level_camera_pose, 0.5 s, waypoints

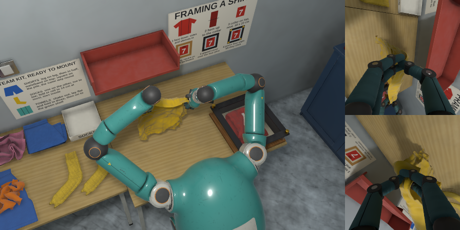R 89 1180 946, -24 82 52, -15 50 -85, 0, tips 0 -2 142, 12 2 144, -12 7 146. L -121 1105 862, -22 85 48, -29 -53 80, 0, tips 0 -1 141, 12 -3 144, -12 -3 144. Base. Camera 1491, 1 81 59, 100 -1 0
R522795486476582552485550415000t500500500i500500500m500500500 L470776466478585548471447580000t500500500i500500500m500500500 B500500500

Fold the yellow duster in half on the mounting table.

R522787486477583550513554417000t500516491i500488494m500483492 L468779464478585547476448582000t500486491i500513493m500514493
